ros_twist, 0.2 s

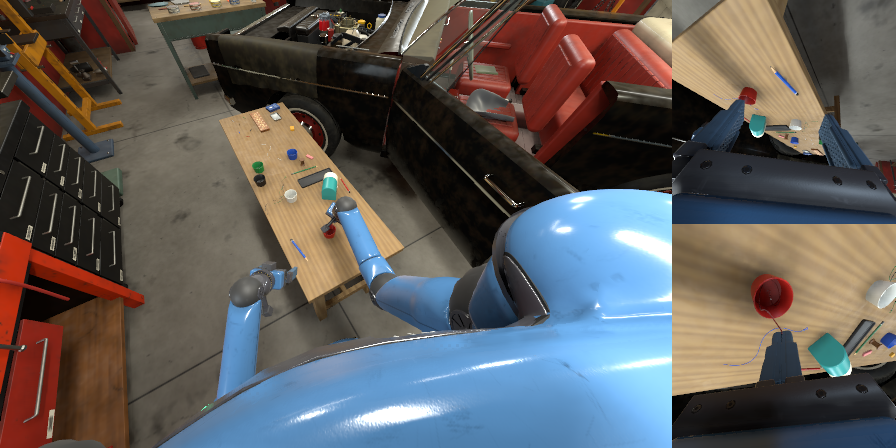R 635 -224 121, 44 2 -90, 70 62 36, 0. L 443 47 210, 51 -31 -80, 46 88 -5, 94. Base. Camera 96 -26 931, 52 -20 -83, -36 -93 0

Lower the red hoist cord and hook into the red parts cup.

right_twist: {linear: {x: -0.022, y: 0.088, z: -0.088}, angular: {x: 0.00, y: 0.00, z: 0.00}}
right_gripper: {position: 0.000}
left_twist: {linear: {x: 0.000, y: 0.000, z: 0.000}, angular: {x: 0.00, y: 0.00, z: 0.00}}
left_gripper: {position: 0.094}
cmd_vel: {linear: {x: 0.000, y: 0.000}, angular: {z: 0.00}}
